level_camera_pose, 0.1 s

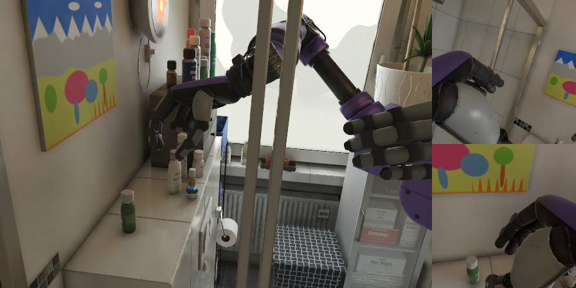R -112 362 908, -39 85 -37, -80 -11 59, 60, tips 27 36 217, 41 122 219, 11 122 219, -17 71 114, -37 69 104. L 305 231 646, -80 44 41, 58 39 72, 168, tips 26 18 216, 37 -182 218, 7 -183 219, -22 -184 213, -49 -181 180. Camera 597, 2 36 93, 100 -4 0
R472590477461585463420489559060t500500500i500500500m500500500r500500500l500500500 L576558411420544541558539572168t500500500i500500500m500500500r500500500l500500500

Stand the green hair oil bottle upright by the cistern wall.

R462596471463585463418489556051t500511498i500496499m500497499r500500498l500500498 L576558412420544541558539571168
